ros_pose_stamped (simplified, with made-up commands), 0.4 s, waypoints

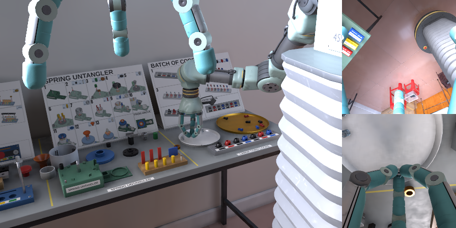R 311 -569 41, 1 0 -100, 35 94 0, 5, tips 0 -11 147, 9 5 147, -10 5 147. L 539 260 497, 0 0 -100, 0 -100 0, 142, tips 0 82 147, 71 -41 147, -71 -41 147. Base. Camera 536 581 553, -12 -93 -34, -99 15 -5
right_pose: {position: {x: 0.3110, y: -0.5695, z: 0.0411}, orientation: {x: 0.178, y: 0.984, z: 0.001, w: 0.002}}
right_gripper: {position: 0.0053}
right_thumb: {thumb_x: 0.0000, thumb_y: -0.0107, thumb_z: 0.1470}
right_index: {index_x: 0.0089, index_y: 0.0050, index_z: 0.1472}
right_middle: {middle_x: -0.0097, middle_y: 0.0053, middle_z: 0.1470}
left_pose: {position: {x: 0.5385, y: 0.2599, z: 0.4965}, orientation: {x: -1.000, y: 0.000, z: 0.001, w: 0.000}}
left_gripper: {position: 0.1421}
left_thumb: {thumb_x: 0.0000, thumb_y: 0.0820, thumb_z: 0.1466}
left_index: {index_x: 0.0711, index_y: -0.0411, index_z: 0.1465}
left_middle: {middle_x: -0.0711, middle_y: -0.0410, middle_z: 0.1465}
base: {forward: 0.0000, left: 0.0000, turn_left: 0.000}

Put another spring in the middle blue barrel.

right_pose: {position: {x: 0.2505, y: -0.5516, z: 0.0716}, orientation: {x: 0.159, y: 0.987, z: -0.001, w: -0.001}}
right_gripper: {position: 0.0000}
right_thumb: {thumb_x: 0.0000, thumb_y: -0.0089, thumb_z: 0.1461}
right_index: {index_x: 0.0057, index_y: 0.0034, index_z: 0.1456}
right_middle: {middle_x: -0.0070, middle_y: 0.0038, middle_z: 0.1455}
left_pose: {position: {x: 0.5383, y: 0.2598, z: 0.4967}, orientation: {x: -1.000, y: 0.000, z: 0.001, w: 0.000}}
base: {forward: -0.0001, left: 0.0000, turn_left: 0.001}
